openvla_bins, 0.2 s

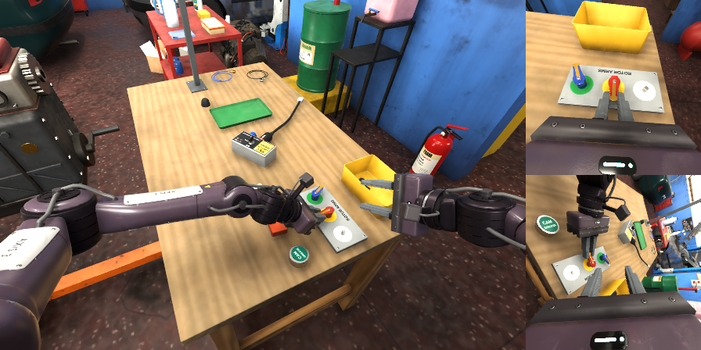R 229 43 569, -50 -11 86, -1 -99 -13, 42. L 152 109 711, 69 21 70, 44 64 -63, 14. Camera 619, 0 -70 -71

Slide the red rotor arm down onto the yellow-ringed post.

128 128 128 128 128 128 97 128 129 129 128 128 128 72
